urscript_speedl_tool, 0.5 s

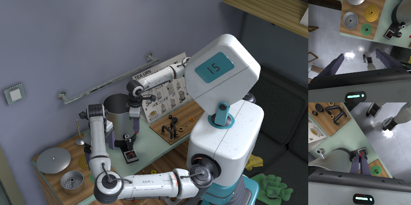R -70 1186 1177, 1 100 0, -7 0 -100, 7. L -205 1093 912, 0 100 0, 51 0 86, 128. Base. Camera 1384, 1 65 76, 100 -1 0

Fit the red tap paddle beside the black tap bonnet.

speedl(in_tool([-0.056, 0.050, 0.022, -0.01, 0.00, -0.83]), a=5) # right
rq_move(255) # right
speedl(in_tool([0.000, 0.000, 0.000, 0.00, 0.00, 0.00]), a=5) # left
rq_move(0) # left
set_base([0.000, 0.000, 0.000])
